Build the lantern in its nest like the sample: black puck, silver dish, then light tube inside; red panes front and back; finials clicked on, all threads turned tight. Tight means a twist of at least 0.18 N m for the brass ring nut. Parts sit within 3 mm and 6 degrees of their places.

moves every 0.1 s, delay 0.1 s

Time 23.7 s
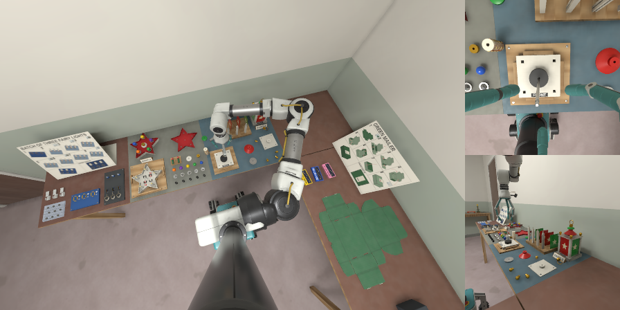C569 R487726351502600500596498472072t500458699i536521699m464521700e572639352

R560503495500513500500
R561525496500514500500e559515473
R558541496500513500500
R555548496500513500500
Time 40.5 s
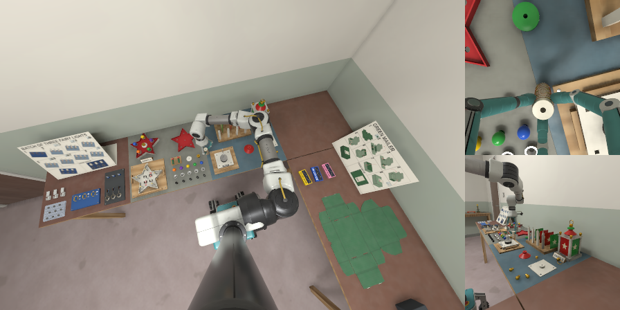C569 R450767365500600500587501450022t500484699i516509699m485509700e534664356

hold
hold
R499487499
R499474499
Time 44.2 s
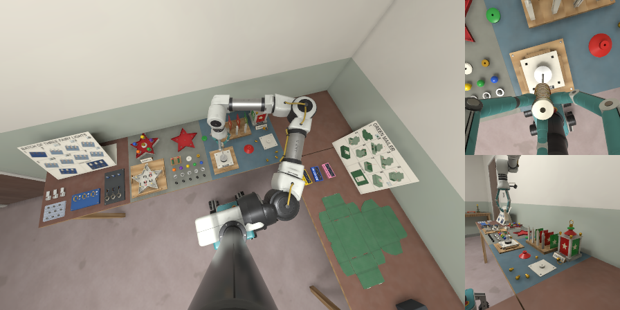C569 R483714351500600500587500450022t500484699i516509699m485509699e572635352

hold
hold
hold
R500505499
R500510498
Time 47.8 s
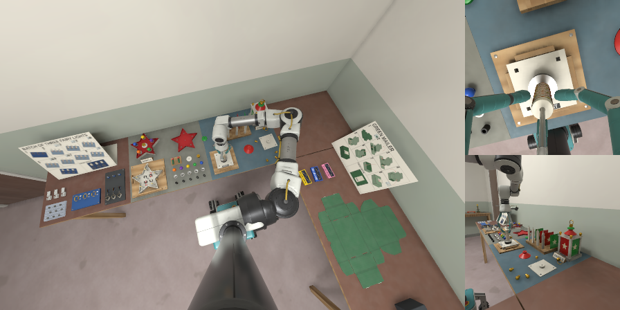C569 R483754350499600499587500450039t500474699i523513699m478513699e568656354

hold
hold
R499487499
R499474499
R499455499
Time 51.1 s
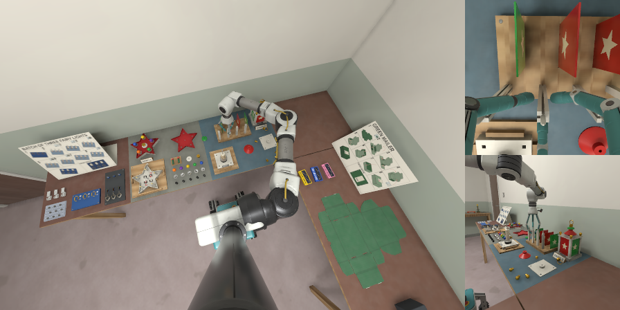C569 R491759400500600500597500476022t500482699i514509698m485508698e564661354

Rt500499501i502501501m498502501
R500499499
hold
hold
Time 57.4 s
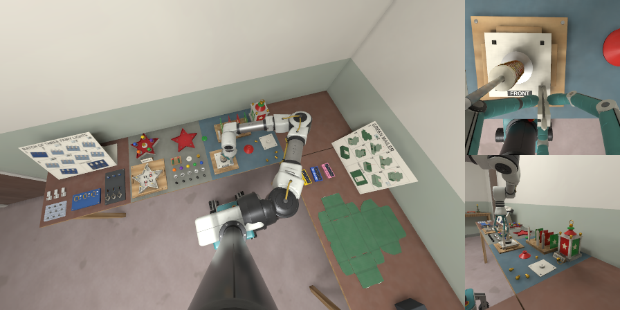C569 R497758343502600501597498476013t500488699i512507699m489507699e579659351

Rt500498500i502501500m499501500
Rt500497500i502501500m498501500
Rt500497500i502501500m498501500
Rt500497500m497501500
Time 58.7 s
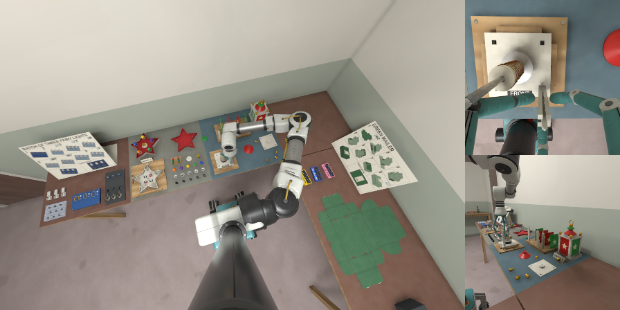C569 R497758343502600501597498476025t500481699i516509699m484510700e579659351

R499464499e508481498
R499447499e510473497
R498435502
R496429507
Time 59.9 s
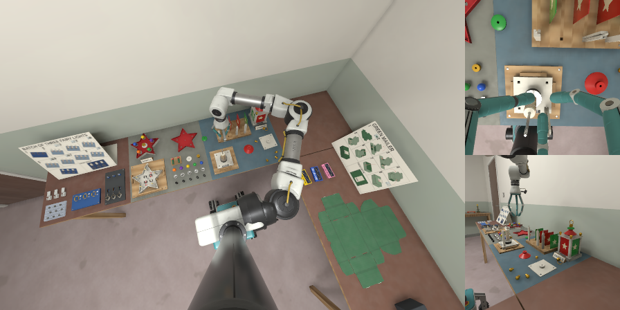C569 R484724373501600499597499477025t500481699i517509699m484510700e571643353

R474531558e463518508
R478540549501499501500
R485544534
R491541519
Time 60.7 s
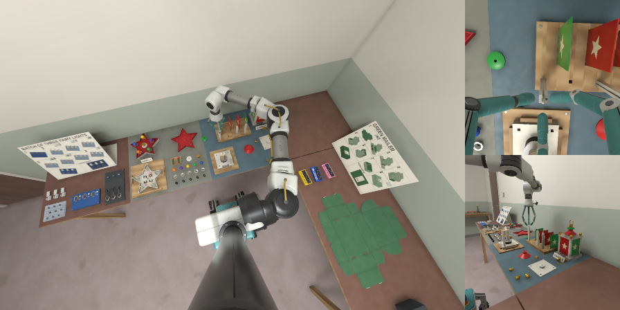C569 R475744395500600499598500479025t500481699i517509699m484510700e553654357

hold
hold
R500509498501501500500
R501519498501502500500
R501529498
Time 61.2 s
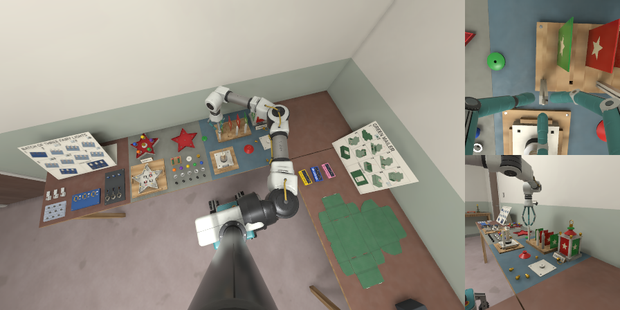C569 R474745395500600500598500478025t500481699i517509699m484510700e553655357

R500531499501502500500
R499530499
R499525499
R499516498
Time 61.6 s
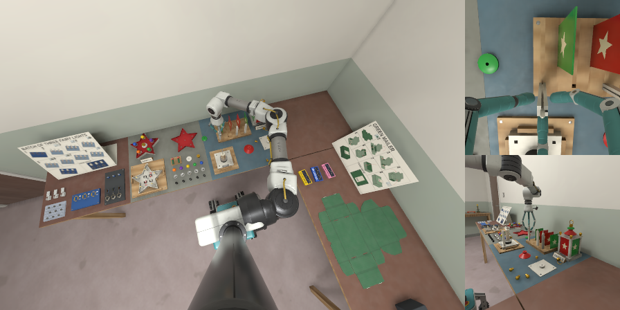C569 R475755395500600500597500476025t500481699i517509699m484510700e552660356

hold
hold
hold
R500499499
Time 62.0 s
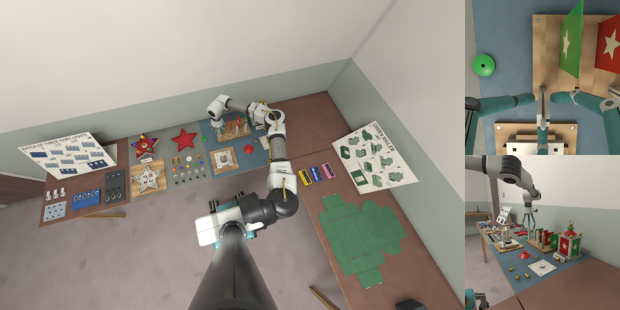C569 R475760395500600501597500476025t500481699i517509699m484510700e552662356

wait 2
Rt500502500i498499500m503498500
Rt500504500i496498500m504497500
Rt500504500m505497500
Rt500504500i496498500m505497500
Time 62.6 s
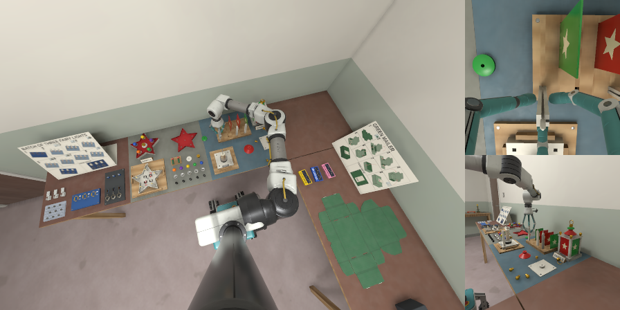C569 R475760395500600501597500476019t500484699i514508699m487508700e552662356

Rt500504500i496498500m505497500
Rt500504500i500501500m501500499
Rt500503499i496498498m505497498
Rt500506497i490494496m511494495
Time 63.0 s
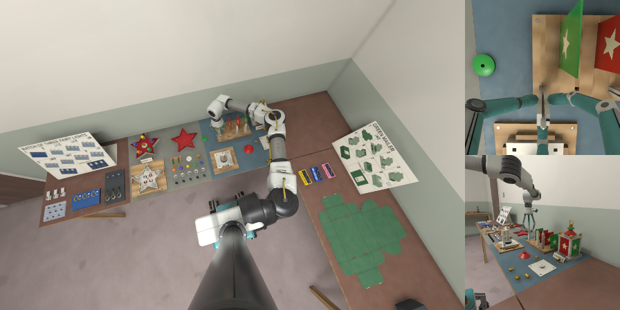C569 R475760395500600501597500476015t500487700i513508700m489507700e552662356

Ri489492496m511493496
Rt500506497i490493496
Rt500507498
Rm509495497
hold
Ri490494496
hold
R499492499
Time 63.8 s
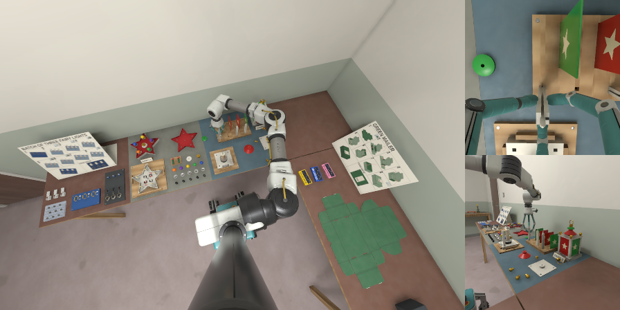C569 R475760395500600501597500476012t500487699i511506699m491505699e552662356

R499481498
R499467491
R500455477
R500450461
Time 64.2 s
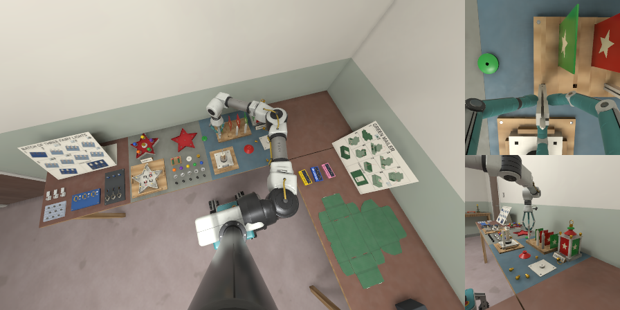C569 R475753394500600501597500476012t500487699i511506699m491505699e553660356

R500450448
R500453440e520473497
R500455437e517473497
R500456436
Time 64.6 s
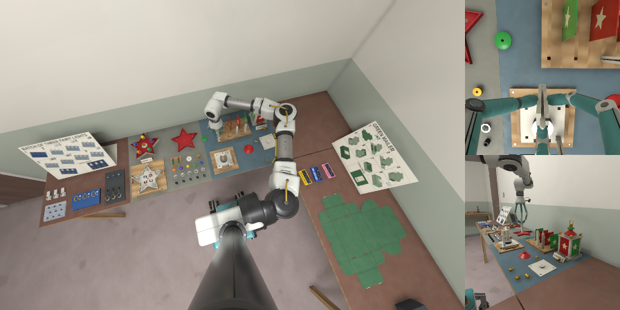C569 R475737377499600501597501476012t500487699i511506699m491505699e560651356

R500459434
R500467433i491493496
R500481430
R500504435e495497500
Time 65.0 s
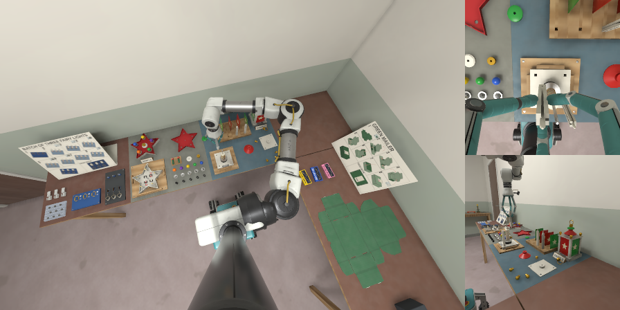C569 R475725356499600502597501476012t500487699i512506699m491505699e563643355

R500531446
R500551463
R500562478
R500559489
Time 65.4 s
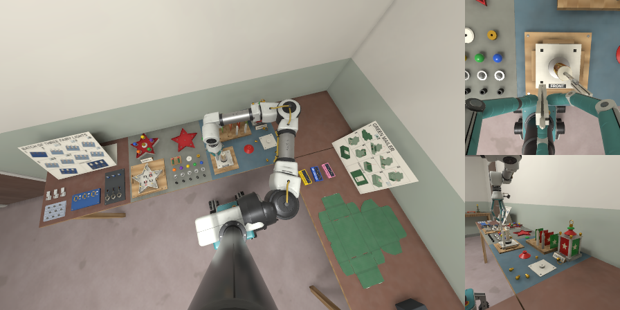C569 R475735339500600501597500476012t500487699i512506699m491505699e561644356

R500549495
R499533497
R499517498
R499506498
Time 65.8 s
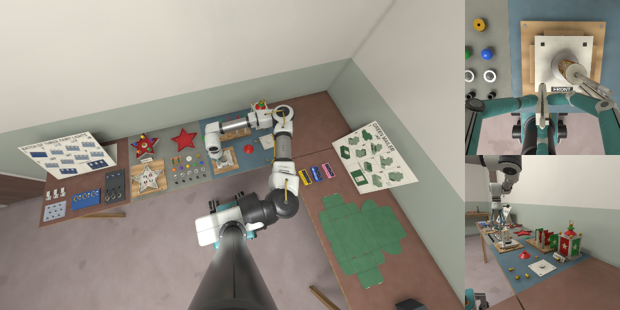C569 R475750337500600500597500476012t500487699i512506699m491505699e559654356

hold
hold
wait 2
R500501498500501500500
R500503497
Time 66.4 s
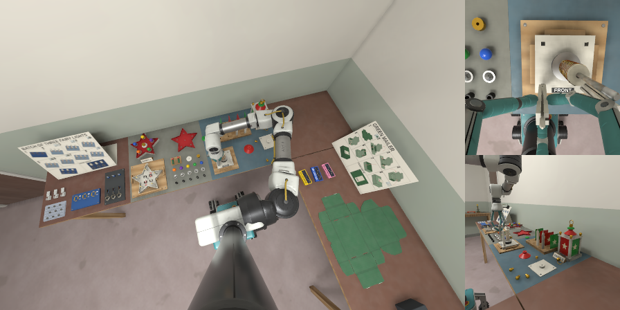C569 R475751337500600501597500476012t500487699i512506699m491505699e558655356

R501505497500502500500
R500505497
R500506498
R499506498
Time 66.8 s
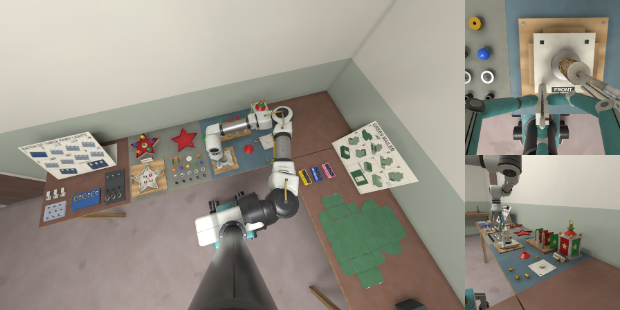C569 R476753336500600500597500474012t500487699i512506699m491505699e559656356

R499506499
R499506499
R500506500t500508497i491493496m508495496
R500506500
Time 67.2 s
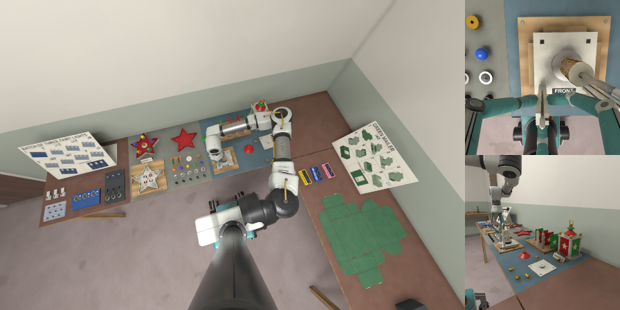C569 R476756336500600500597500474012t500487699i512506699m491505699e558658356

hold
R499502499
hold
hold
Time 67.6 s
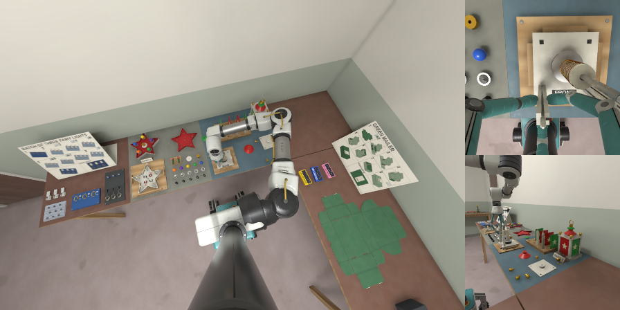C569 R476757337500600500597500474011t500487698i512506699m491505699e558659356

hold
Rt500506498i492494497m506496498
Rt500502499i497498499m502499499
Rt500499500i501500500m499500500
Rt500499500i501501500m499501500
Rt500498500i502501500m499501500
Rt500498500i502501500m498501500
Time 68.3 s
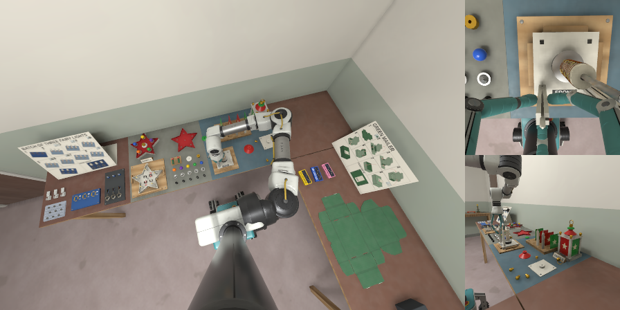C569 R476757337500600500597500474015t500485699i513507699m490506699e558659356

Rt500498500
Ri501501500m496502500
Rt500499500i501501500m496502500
Rt500499500m497502500
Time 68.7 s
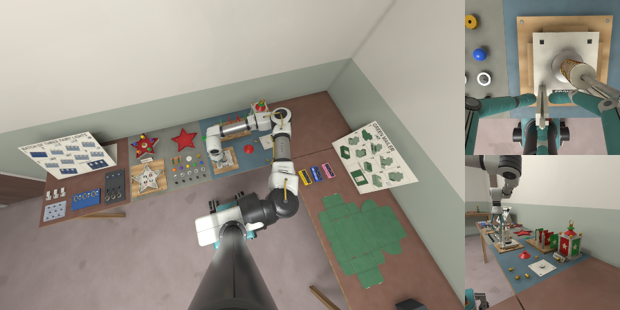C569 R476757337500600500597500474020t500483699i515508699m487507699e558659356

Rt500499501
Rt500499501
Ri501501500
hold
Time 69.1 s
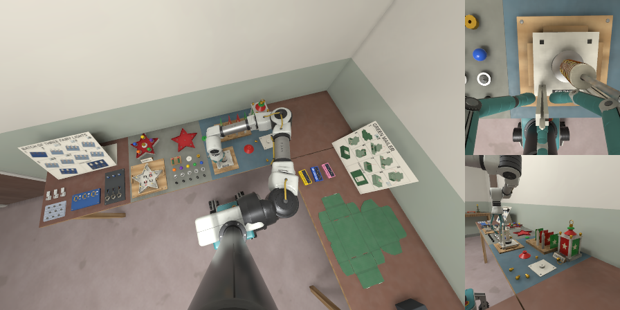C569 R476757337500600500597500474023t500482699i516509699m484509699e558659356

Rm499500500
hold
hold
R499489499
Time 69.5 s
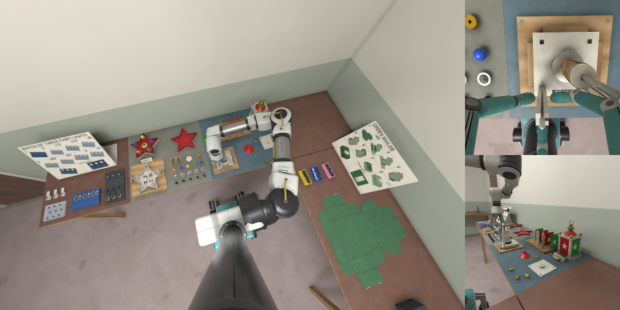C569 R476757337500600500597500474025t500481700i517509699m484509699e558659356

R499477499
R499458499e508475500
R500444500e510467499
R503433504499503500500
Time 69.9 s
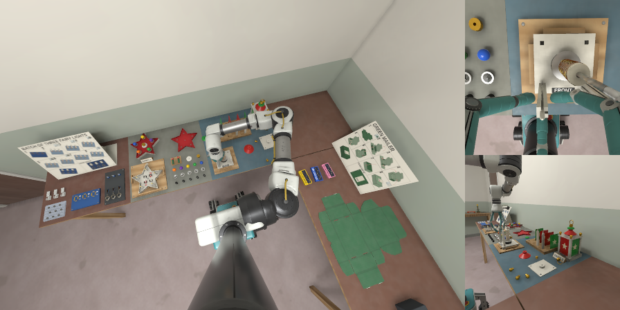C569 R476751337500600500597500474025t500481700i517509699m483509699e559655356

R507430511499507499500
R516436523499515499500
R524446535500522499500
R533465547500529500500
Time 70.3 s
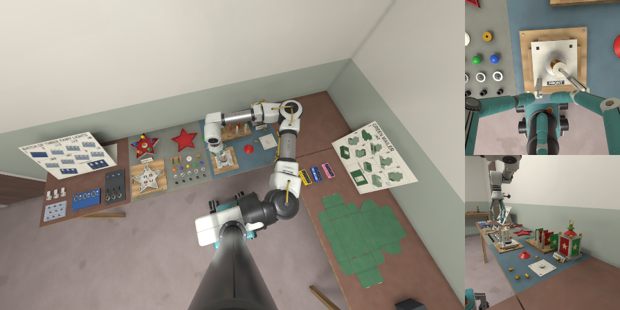C569 R478729341500600500594500467025t500481700i517509699m483509699e565644355

R538483554500534500500
R541501557500537500500e538503487
R541511559500537499500e534507488
R540518559500537499500e527509490
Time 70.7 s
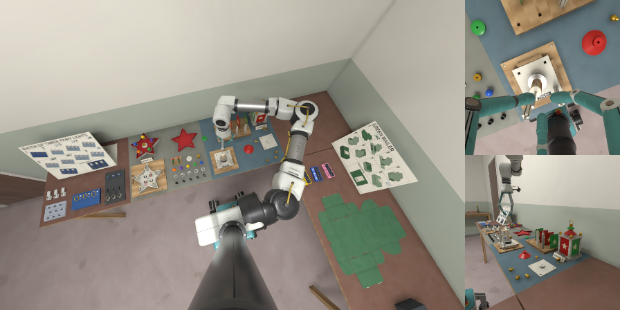C569 R490721358500600499576500435025t500481700i517509699m483509699e578641351

R540520558500537499500
R540521558501537499500
R540521558501536499500
R541521558501536499500
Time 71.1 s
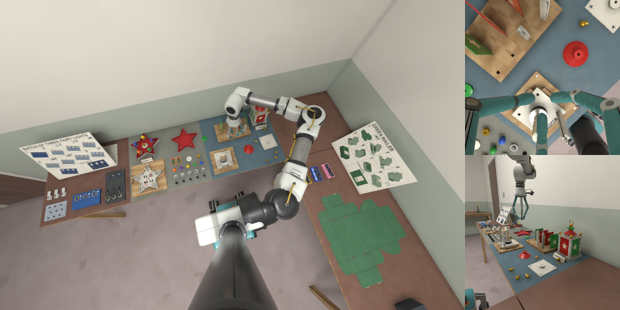C569 R503729378500600498541499409025t500481700i517509699m483509699e586645348

R541521557501536499500
R539521555501535499500
R537522552501533500500
R527524539502525500500
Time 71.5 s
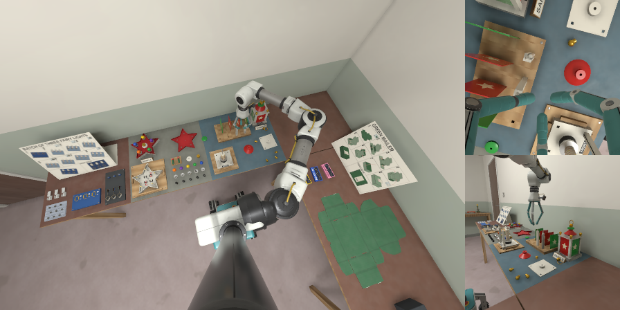C569 R517736398500600498500498400025t500481700i517509699m483509699e588649347

R517526524502516500500
R507519510
hold
hold
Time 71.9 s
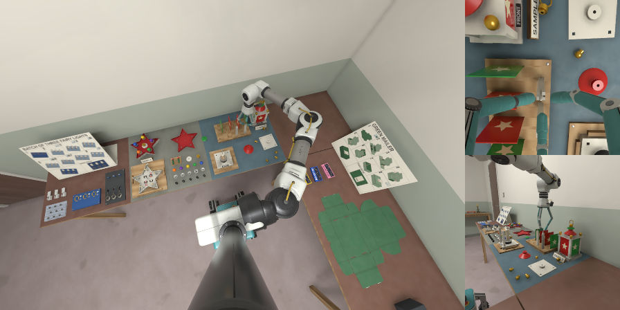C569 R525745409500600499477499403025t500481700i517509699m483509699e586654347

hold
R499499498
hold
R500503499e499508502
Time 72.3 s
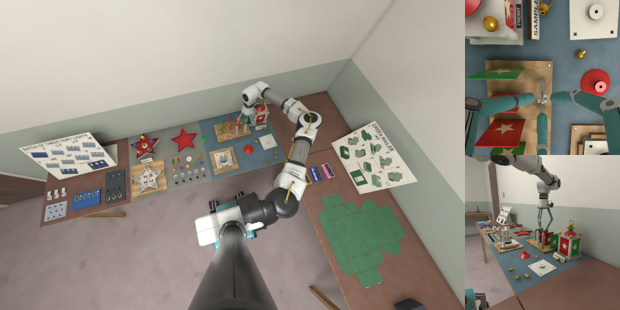C569 R525746409500600500476500403025t500481700i517509699m483509699e586654347

R500512499500501499500
R501521499
R500527500
R500530499
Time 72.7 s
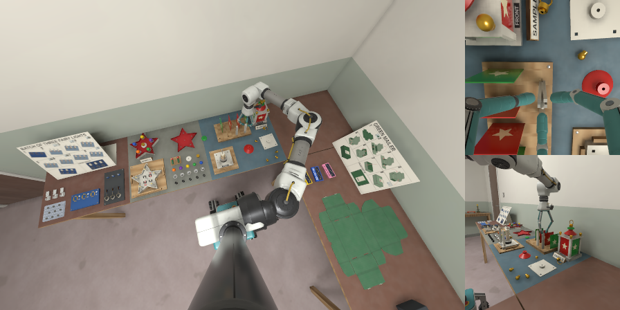C569 R525748409501600500475500403025t500481700i517509699m483509699e586654347

R500529498
R500523499
R500514498
hold
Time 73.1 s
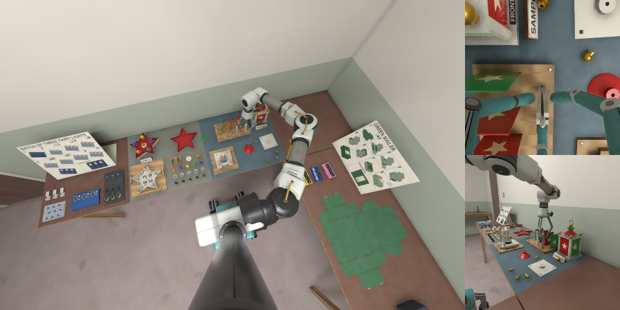C569 R525758409501600499475500403025t500481700i517509699m483509699e585659348

hold
hold
Rt500502500i499500500m501500500
Rt500505500i496498500m504498500
Rt500505500
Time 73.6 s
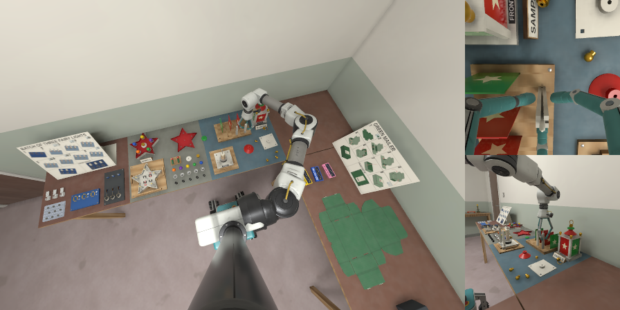C569 R525759409501600500475500403024t500483700i516509699m484509699e585660348

Rt500505500i497498500m504498500
Rt500505500i497498500m504498500
Rt500501500i496498500
Rt500503499i497498499m503498499
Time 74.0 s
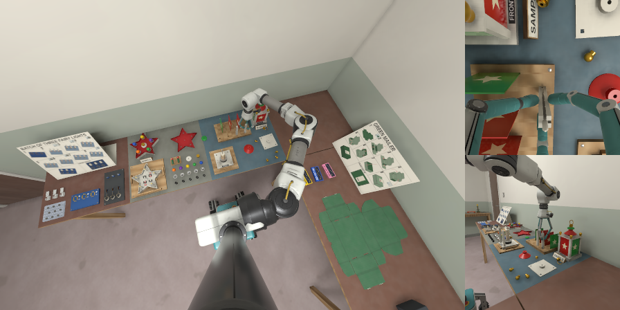C569 R525759409501600500475500403015t500488700i513508700m488507700e585660348

Rt500507497i492495497m508495497
Rt500510496i489494495m511494495
hold
hold
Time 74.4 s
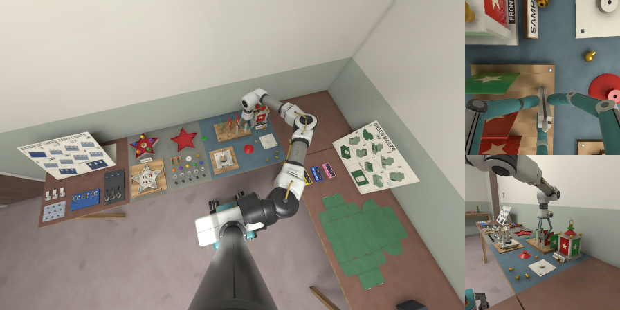C569 R525759409501600500475500403012t500489699i512507699m488506699e585660348

Rt500507498i490493496m511495496
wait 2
R499485499
R499470499
R497451497
R493438492i489495496
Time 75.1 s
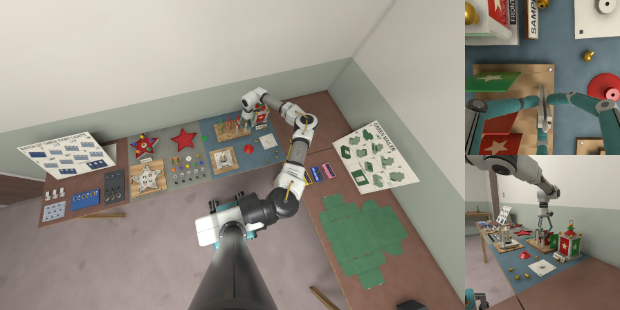C569 R525755409501600500475500403012t500490699i512507699m488506699e585658347

R483433483
R472436474
R460448463e495476501
R452462455
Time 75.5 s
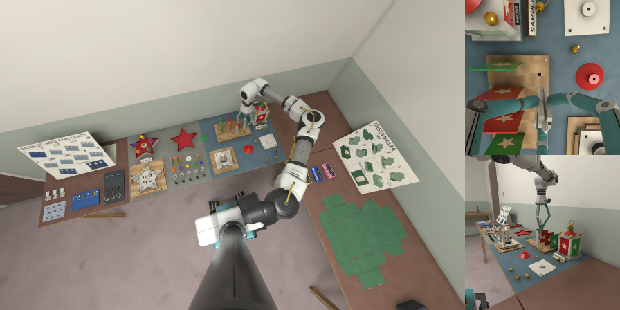C569 R521734405500600500475500403012t500490699i512507699m488506699e587649347

R446477450
R443487447m512496496
R442493446
R441494446
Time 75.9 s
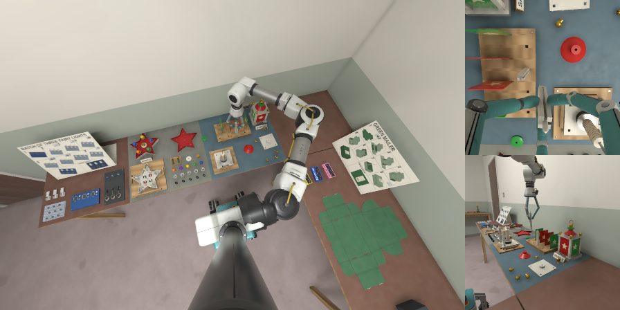C569 R504725389501600500475500403012t500490699i512507699m488506699e582644349

R441498446e467495511
R442504446
R446518450
R452533455
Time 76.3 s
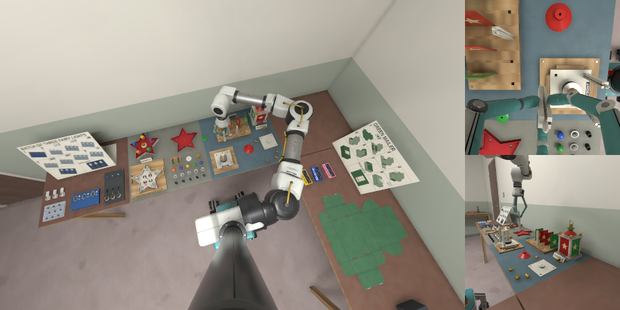C569 R484724372501600500475500403012t500490699i512507699m488507699e570642353

R464549466
R476557477
R488553487
R495542493
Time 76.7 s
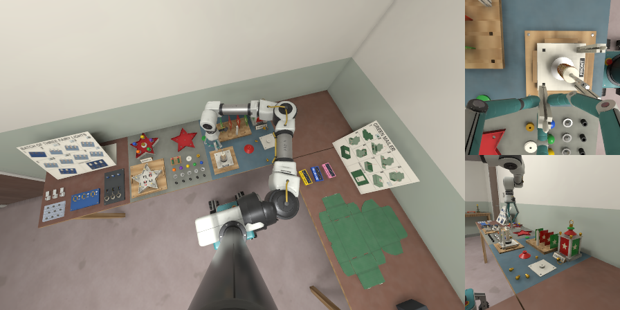C569 R472739359501600500475500403012t500490699i512507699m488507699e558649356

R499526497500500501500
hold
R499503499
Rt500506498m512497496
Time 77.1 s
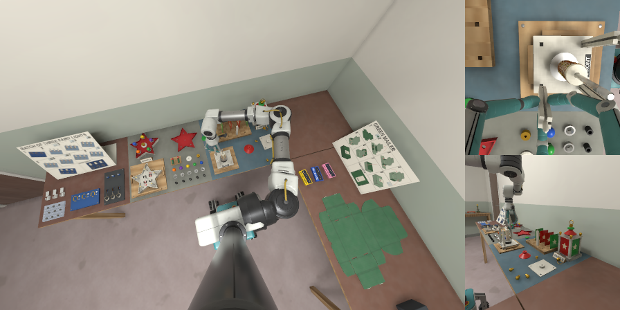C569 R470750358501600499475500403012t500490699i512507699m488507699e556655356

hold
hold
R499499500500498500500
R499500500499495500500
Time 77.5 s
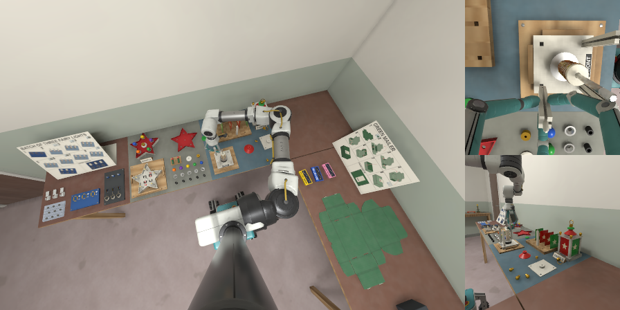C569 R470750358500600499475499403012t500490699i512507699m489507699e556655356

R499501501499493500500
R499502500499493500500
R499501501499493500500
R499501500499494499500
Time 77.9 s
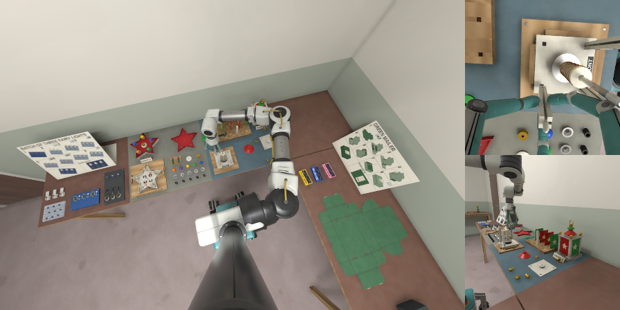C569 R470751358500600498482498402012t500490699i512507699m489507699e556656356

R499500500499495499500
hold
R500499499500499500500
R500499499
